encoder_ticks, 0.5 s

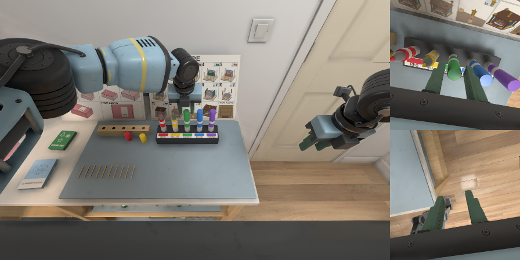R joints 95 73 -77 128 -99 88 -126, 397 -332 1017, 17 0 -99, 0 -100 0, 36. L joints 113 5 -113 63 98 -68 56, 602 34 961, 17 0 -98, 0 -100 0, 33. Torso joints 479. Base. Head 0 50. Camera 139 0 1396, 64 0 -77, 0 -100 0
3130,2882,1172,3501,921,3049,613,36,3334,2109,759,2763,3164,1279,2690,33,479,0,0,2048,2048,2618

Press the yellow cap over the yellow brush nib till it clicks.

3131,2881,1172,3501,920,3050,614,36,3403,2180,771,2848,3187,1251,2689,36,479,0,0,2048,2048,2618
